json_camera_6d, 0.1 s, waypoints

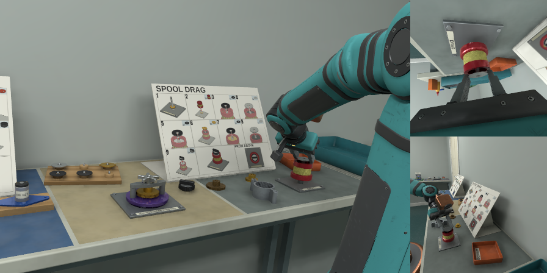R 301 61 1149, 40 53 75, -79 -21 57, 40. Camera 376, 10 -97 -22
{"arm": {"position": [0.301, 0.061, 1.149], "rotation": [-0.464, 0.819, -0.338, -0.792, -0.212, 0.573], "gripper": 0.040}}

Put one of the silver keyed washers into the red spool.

{"arm": {"position": [0.301, 0.061, 1.149], "rotation": [-0.462, 0.820, -0.338, -0.792, -0.210, 0.573], "gripper": 0.053}}
